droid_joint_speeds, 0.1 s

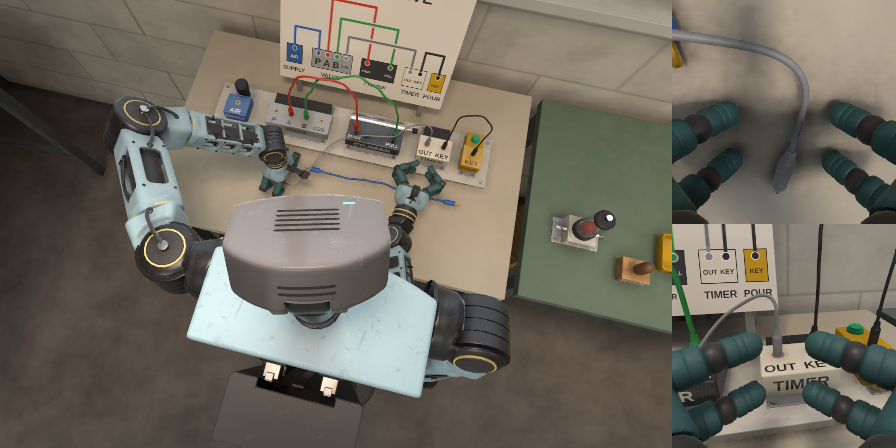R joints -20 -6 -15 93 48 27 34, 498 -152 103, 99 -14 0, -14 -99 0, 23, tips 19 -19 109, 19 20 109, -19 20 109, -19 -20 109. L joints 82 43 -128 99 74 -49 53, 408 216 1, 1 0 -100, -98 21 -1, 52, tips 19 34 117, 19 -34 117, -19 -36 118, -19 34 117. Torso joints 804. Base. Camera 1 -36 1136, 27 6 -96, 24 -97 0

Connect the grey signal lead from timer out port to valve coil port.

[-0.01, 0.01, -0.01, 0.01, 0.00, 0.02, 0.02, 0.80, 0.000, 0.000, 0.000, 0.000, 0.000, 0.000, 0.000, 0.000, 0.000, 0.000, 0.000, 0.000, -0.04, 0.24, 0.32, 0.23, -0.10, -0.31, -0.03, 0.57, 0.000, -0.058, -0.040, 0.000, 0.057, -0.040, 0.000, 0.079, -0.041, 0.000, -0.051, -0.041, 0.004, 0.000, 0.000, 0.00]
